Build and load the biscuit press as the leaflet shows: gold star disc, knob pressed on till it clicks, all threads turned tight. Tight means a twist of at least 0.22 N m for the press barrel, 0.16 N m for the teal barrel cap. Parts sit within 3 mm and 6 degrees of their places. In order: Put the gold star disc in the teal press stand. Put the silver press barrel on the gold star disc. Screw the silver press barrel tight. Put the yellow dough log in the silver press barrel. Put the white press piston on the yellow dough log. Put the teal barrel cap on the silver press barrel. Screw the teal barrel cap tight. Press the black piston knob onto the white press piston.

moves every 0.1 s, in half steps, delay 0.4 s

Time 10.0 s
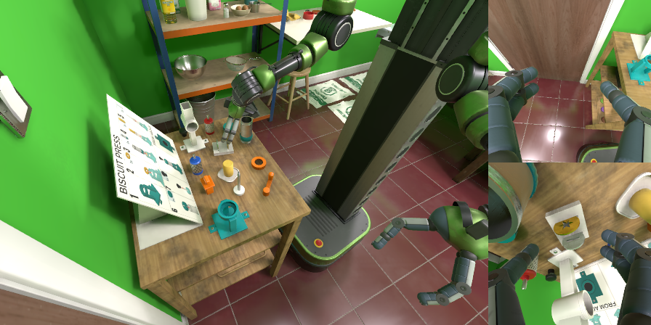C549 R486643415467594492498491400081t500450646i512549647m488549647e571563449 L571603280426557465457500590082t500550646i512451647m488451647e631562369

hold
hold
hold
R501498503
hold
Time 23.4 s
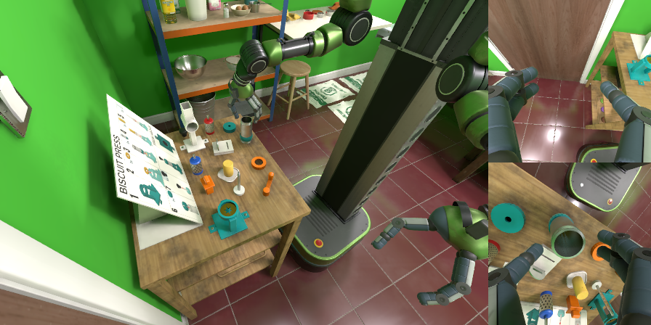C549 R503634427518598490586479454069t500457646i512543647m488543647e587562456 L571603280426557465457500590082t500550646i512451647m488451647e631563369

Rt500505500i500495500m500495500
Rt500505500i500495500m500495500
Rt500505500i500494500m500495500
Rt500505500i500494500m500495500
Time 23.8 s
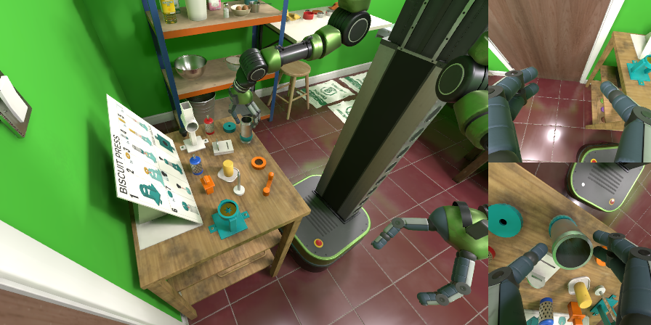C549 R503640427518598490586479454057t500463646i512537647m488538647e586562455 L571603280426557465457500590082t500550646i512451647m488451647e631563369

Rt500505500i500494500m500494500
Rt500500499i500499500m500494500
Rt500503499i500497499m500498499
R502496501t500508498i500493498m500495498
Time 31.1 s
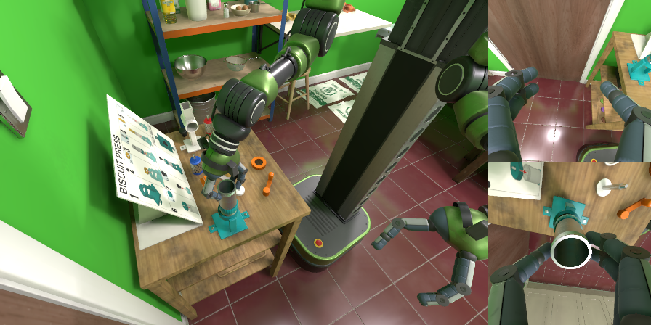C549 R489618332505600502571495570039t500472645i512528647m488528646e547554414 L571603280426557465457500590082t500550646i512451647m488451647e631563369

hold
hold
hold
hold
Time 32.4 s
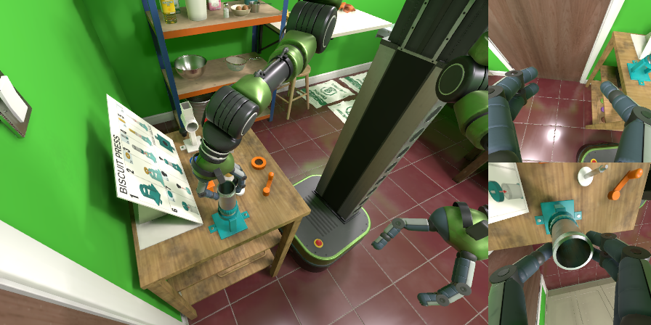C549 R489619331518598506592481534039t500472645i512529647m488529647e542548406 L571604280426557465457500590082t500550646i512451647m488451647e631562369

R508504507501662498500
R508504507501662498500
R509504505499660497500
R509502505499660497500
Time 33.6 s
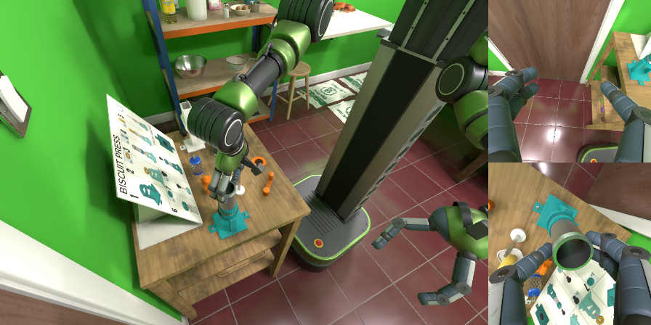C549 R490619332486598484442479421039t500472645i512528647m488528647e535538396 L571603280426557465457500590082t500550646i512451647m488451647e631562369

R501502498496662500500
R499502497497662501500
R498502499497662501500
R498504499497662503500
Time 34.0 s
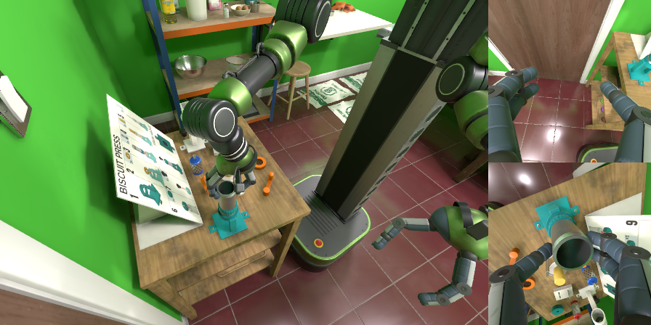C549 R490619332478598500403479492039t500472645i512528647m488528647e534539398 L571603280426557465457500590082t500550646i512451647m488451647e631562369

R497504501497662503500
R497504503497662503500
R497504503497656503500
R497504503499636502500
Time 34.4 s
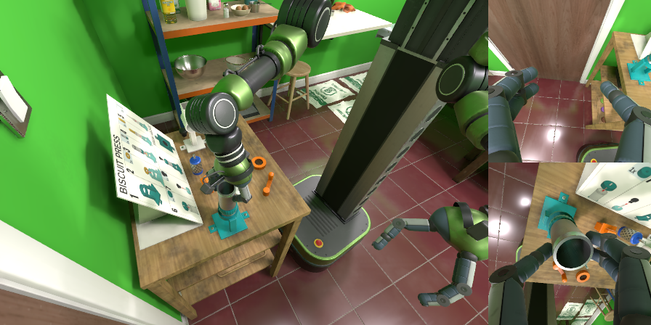C549 R490619331485598516430478568040t500472645i512528647m488528647e536543402 L571603280426557465457500590082t500550646i512451647m488451647e631562369

R499502504499606502500
R499502504499568502500
hold
hold
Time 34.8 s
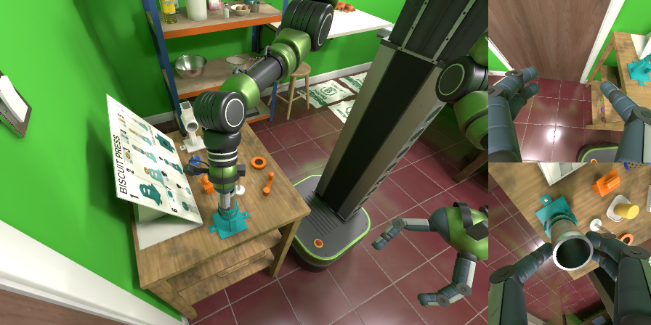C549 R489619331501598521506479598040t500471645i512528647m488528647e539547406 L571603280426557465457500590082t500550646i512451647m488451647e631562369

R501502503502506501500
hold
hold
hold
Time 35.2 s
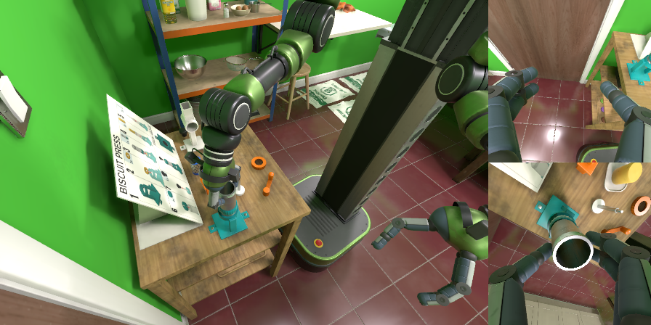C549 R489619331508598518541480589039t500471645i512528647m488528647e541548407 L571603280426557465457500590082t500550646i512451647m488451647e631562369

R501498503500500500500
hold
hold
hold
R501498503500500500500
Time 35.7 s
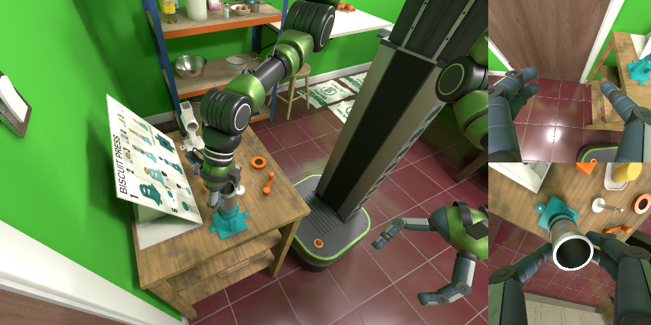C549 R489619331508598518543480588039t500472645i512528647m488528647e541548406 L571603280426557465457500590082t500550646i512451647m488451647e631562369

hold
hold
hold
Rt500511498
R501502503503494499500t500505499i500495498m500495498
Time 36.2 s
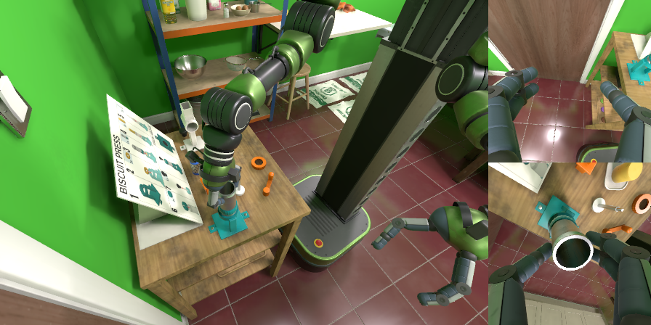C549 R489619331508598517543481588039t500471645i512528647m488528647e541548407 L571603280426557465457500590082t500550646i512451647m488451647e631562369

R503504503504484500500t500499500i500501500m500501500
R503504503504458500500t500498500i500501500m500502500
R505502504504426500500t500497500i500502500m500502500
R506500502503394499500t500497500i500504500m500504500
R507498503501370498500t500495500i500506500m500506500
R507498503500356500500t500494501
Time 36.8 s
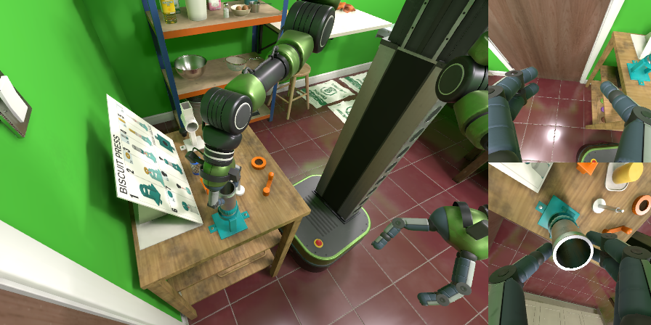C549 R489619331507598518540481589041t500471645i512529647m488529647e541548407 L571603280426557465457500590082t500550646i512451647m488451647e631562369

R506498502498350499500t500496501m500503500
R504498501498346499500t500499501
R503498503499346497500t500501500
R503498503501346498500
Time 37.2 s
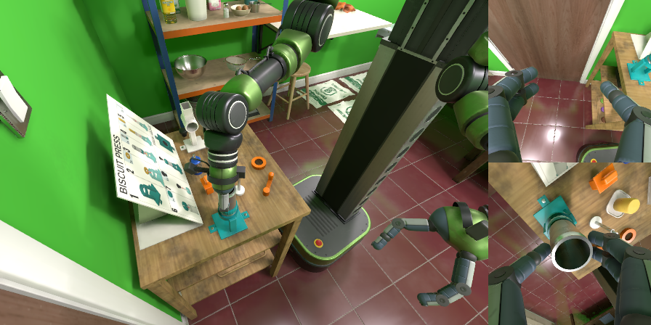C549 R490620331498597522495478597050t500466645i512533647m488533647e539547406 L571603280426557465457500590082t500550646i512451647m488451647e631562369

R505498504501346498500
R504498506501346498500
R504498506501346496500
R502498507501346496500
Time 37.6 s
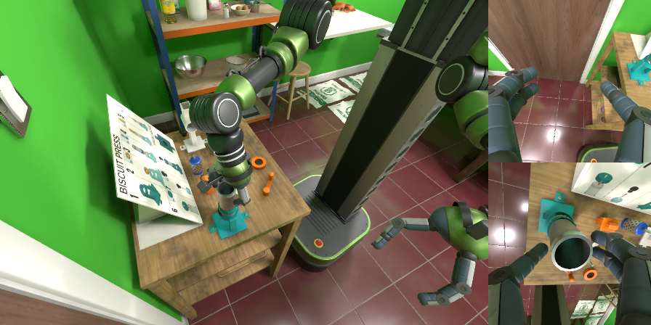C549 R490620332482597514426477563056t500463646i512536647m488536647e537544403 L571603280426557465457500590082t500550646i512451647m488451647e631562369

R502496507503346497500
R502498507503346499500
R500498506503346499500
R500498506503346499500
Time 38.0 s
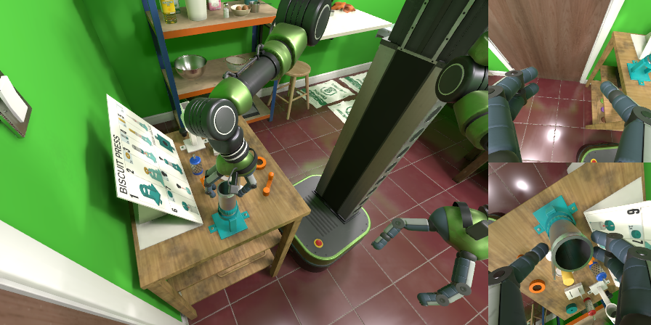C549 R490620332477597497403477487055t500463646i512536647m488536647e535540399 L571603280426557465457500590082t500550646i512451647m488451647e631562369

R498496506503346499500
R498498506503346499500
R499498504502346501500
R497498503504346501500
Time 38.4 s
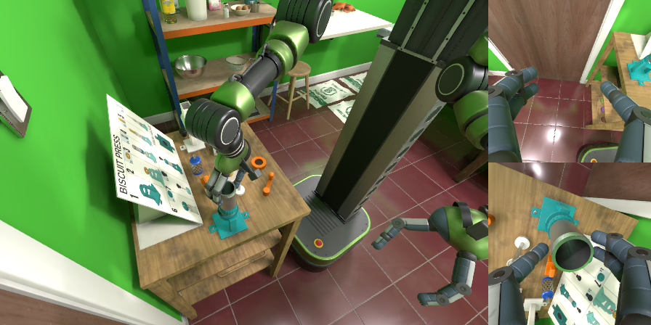C549 R489620332487598482444478420055t500463646i512536647m488536647e534538396 L571603280426557465457500590082t500550646i512451647m488451647e631562369

R499498504504346501500
R497498501503346503500
R497498501502346501500
R497498501501346503500
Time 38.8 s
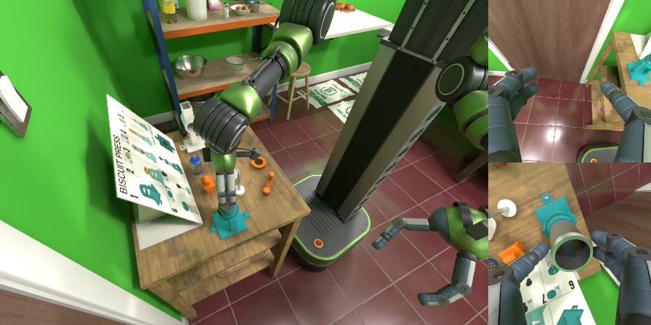C549 R489620332504598479521478405055t500463646i512536647m488536647e536540397 L571603280426557465457500590082t500550646i512451647m488451647e631562369

R498498499501346503500
R500498500499346502500
R500498500499350502500
R498498499499370502500
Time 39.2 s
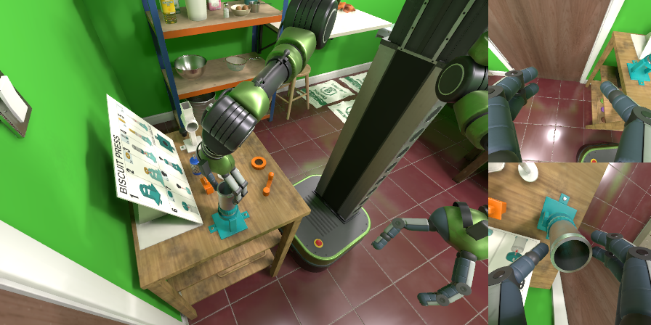C549 R489620332518598490584479451055t500463646i512536647m488536647e540543400 L571603280426557465457500590082t500550646i512451647m488451647e631562369

R498498499499398502500
R498498499499434502500
hold
hold
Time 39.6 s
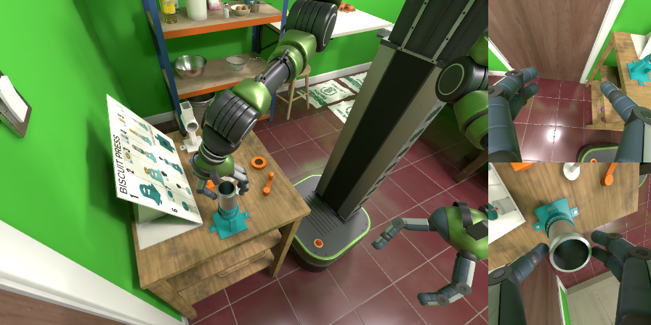C549 R490620332520598507593478529055t500463646i512536647m488536647e541547404 L571603280426557465457500590082t500550646i512451647m488451647e631562369

hold
hold
hold
hold
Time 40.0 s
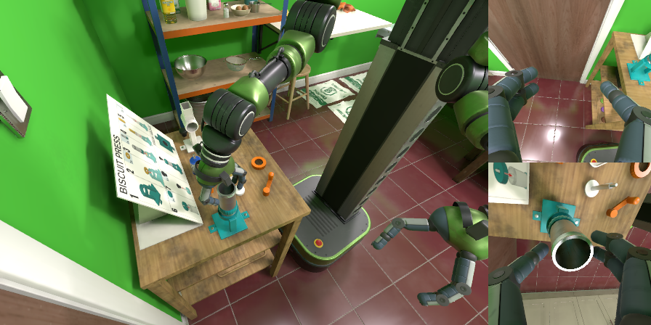C549 R489620331515598515572479567055t500463646i512536647m488536647e541547406 L571603280426557465457500590082t500550646i512451647m488451647e631562369

hold
hold
R503500503
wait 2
R501498503500502500500t500505500i500494500m500495500
R501498503500506500500
R500498504500520500500t500505500m500495500
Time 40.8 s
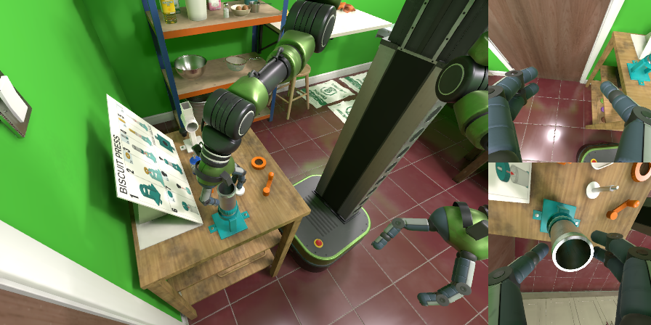C549 R489620331514598515570479568055t500463646i512536647m488536647e541547406 L571603280426557465457500590082t500550646i512451647m488451647e631562369

R500498504500538500500t500505500i500495500m500495500
R500498506500576500500t500502499i500498499m500499499
R499498508498612499500t500506499i500496499m500496499
R501500509499638502500t500511497i500493498m500494498
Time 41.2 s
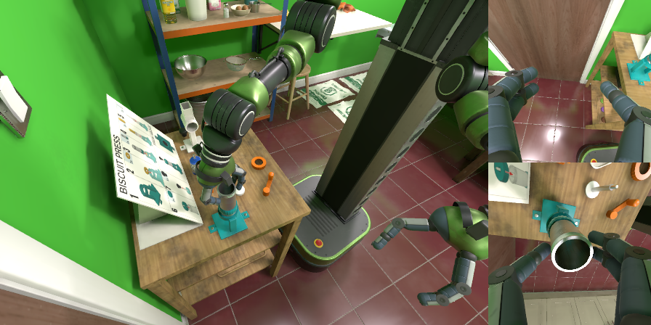C549 R489620331515598515572479567047t500467646i512531647m488532647e541547406 L571603280426557465457500590082t500550646i512451647m488451647e631562369

R501500509499652502500t500514496i500491497m500492498
R501498509499658502500i500492498
R503498510499660502500t500515496i500491498m500492498
R505498510501660503500t500514497m500492499
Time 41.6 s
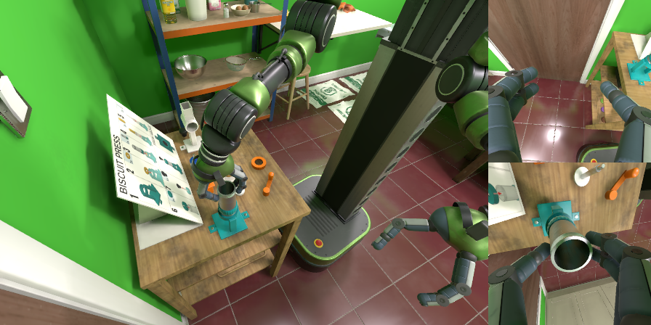C549 R489620332520598507592479532043t500468646i512528647m488528646e541547405 L571603280426557465457500590082t500550646i512451647m488451647e631562369

R505498508502660501500
R505498508502660501500
R508498507501660498500
R508498507501660498500
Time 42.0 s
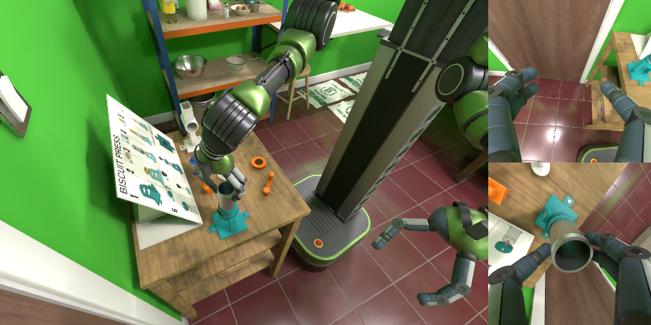C549 R489620332518598489586479453041t500469645i512527646m488527646e540545402 L571603280426557465457500590082t500550646i512451647m488451647e631562369

R509498505501660498500
R509498503501658498500
R507498503501658498500
R508498501501658498500
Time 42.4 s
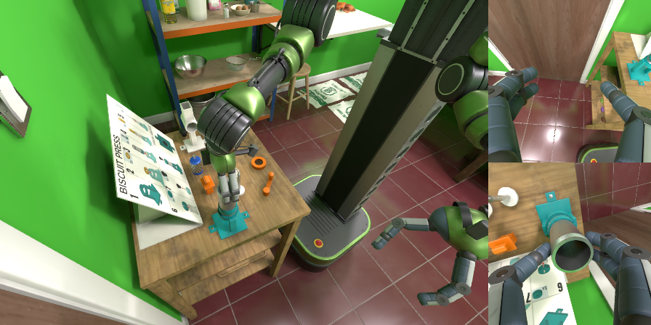C549 R489620332503598479521478405040t500470645i512527646m488528646e537541398 L571603280426557465457500590082t500550646i512451647m488451647e631562369

R506498500501660498500
R506498500499660497500
R504498500499660497500
R504498500498660499500
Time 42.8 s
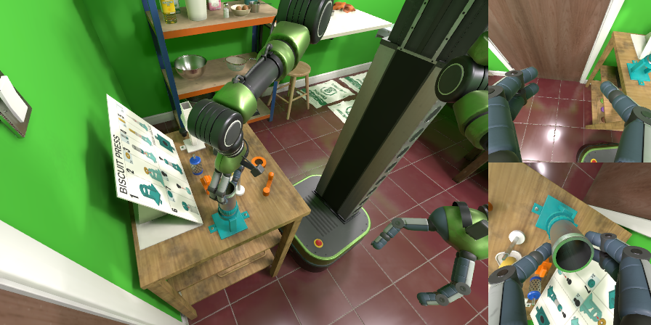C549 R490620332486598483442478422040t500470645i512528646m488528646e535538396 L571603280426557465457500590082t500550646i512451647m488451647e631562369

R503498499498660499500
R501498498498660499500
R501498498496660499500
R500498500496660499500
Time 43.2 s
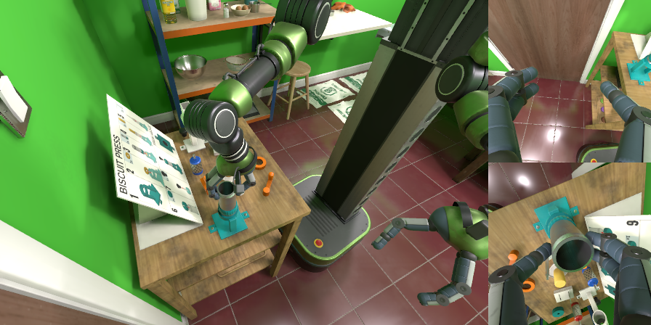C549 R490620332478597499403478493040t500470645i512528646m488528646e534540399 L571603280426557465457500590082t500550646i512451647m488451647e631562369

R499498502496660500500
R497498501497660501500
R497498501497656501500
R497498503497634501500
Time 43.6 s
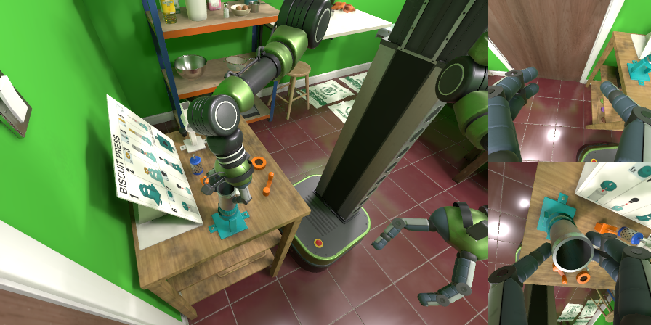C549 R490620331484597516431477569040t500470645i512528646m488528646e536543402 L571603280426557465457500590082t500550646i512451647m488451647e631562369

R499498504497606503500
R501498503497568503500
R501498503
hold
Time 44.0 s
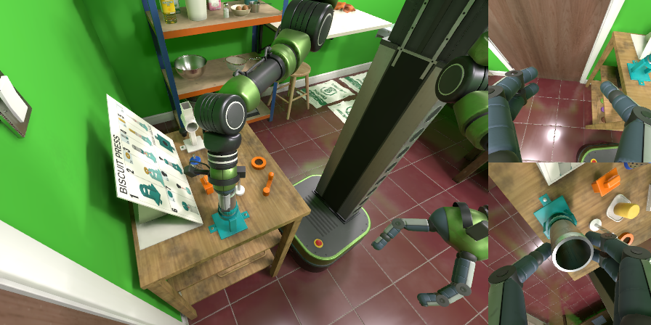C549 R489620331502598522507478597040t500470645i512528646m488528646e539546405 L571603280426557465457500590082t500550646i512451647m488451647e631562369

hold
Rm500491497
hold
R501498503502498501500t500509498i500492498m500493498
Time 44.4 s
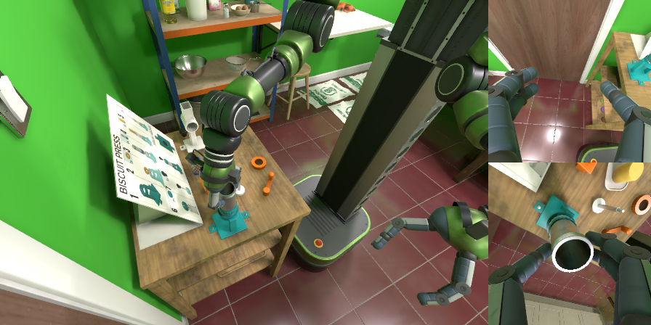C549 R489620331509598518541480589040t500470645i512528646m488528646e541548407 L571603280426557465457500590082t500550646i512451647m488451647e631562369

R501498503502494501500t500503500i500497500m500498500
R503498503502484501500t500499500i500501500m500501501
R503498503502456501500t500498500i500502500m500502501
R505498504502424501500t500497500i500503500m500503500
R505498504502390501500t500496500i500504500m500504500
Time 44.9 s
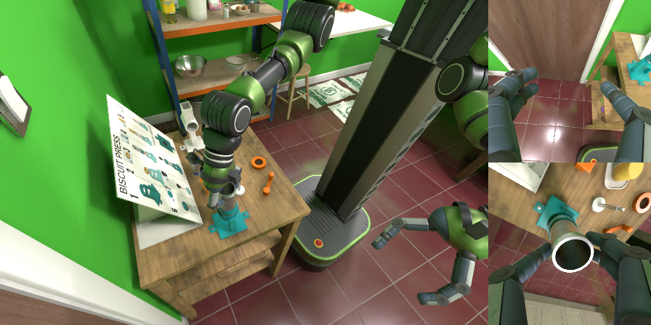C549 R489620331509598518543480588041t500470645i512528646m488528646e541548407 L571603280426557465457500590082t500550646i512451647m488451647e631562369

R505498504500368500500t500495500i500505500m500505500
R506498502500354500500m500504500
R506498502498346499500t500499500m500503500
R506498502498344499500
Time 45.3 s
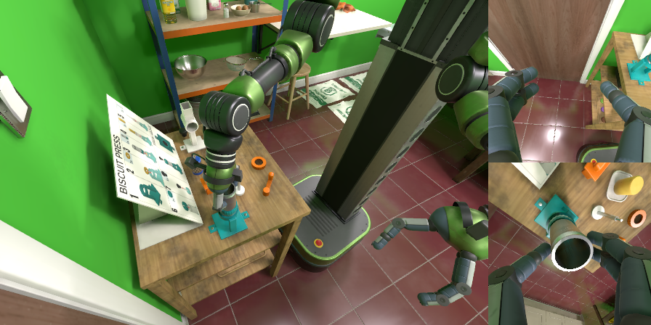C549 R490620331504598521520479596047t500467645i512531647m488530647e540547406 L571603280426557465457500590082t500550646i512451647m488451647e631562369

R503498503499344497500
R504498506501344498500
R502498505501344498500
R504498506501342498500
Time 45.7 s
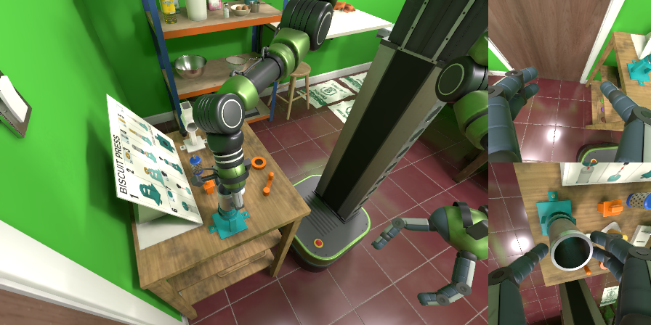C549 R490620332487597519448477582054t500463645i512535647m488535647e538546405 L571603280426557465457500590082t500550646i512451647m488451647e631562369

R502496505501344496500
R504498508503344497500
R502496507503344497500
R502498507503344499500
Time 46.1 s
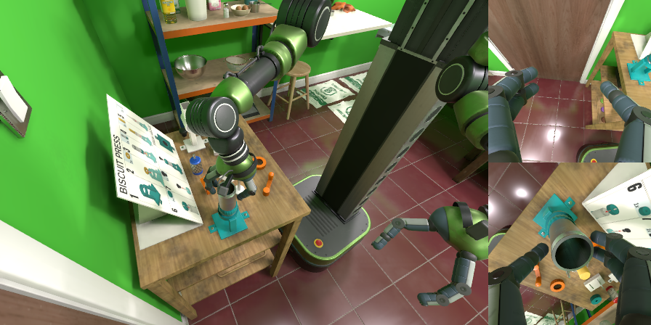C549 R490621332477597504404477516054t500463645i512535647m488535647e535542401 L571603280426557465457500590082t500550646i512451647m488451647e631562369

R500498506503344499500
R500498504503344499500
R498498506503344499500
R498498506503344499500
